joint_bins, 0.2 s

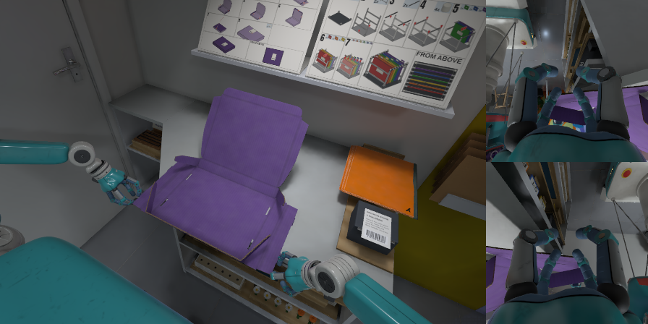R joints 79 85 -82 128 97 -41 -77, 415 -223 -6, 18 50 -85, -69 68 26, 35, tips 0 -26 123, 26 0 123, 0 22 121, -24 0 122. L joints 61 100 -68 121 117 -46 -106, 408 333 -5, 17 -49 -85, 67 69 -26, 35, tips 0 27 123, 27 0 123, 0 -22 121, -23 0 121. Torso joints 272. Base. Camera 78 -230 678, 68 31 -67, 46 -89 6

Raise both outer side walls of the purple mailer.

130 129 130 129 131 125 128 84 128 128 128 128 128 128 128 129 129 128 128 128 130 130 130 129 130 125 130 85 128 128 128 128 128 128 128 127 129 128 128 128 128 128 128 128
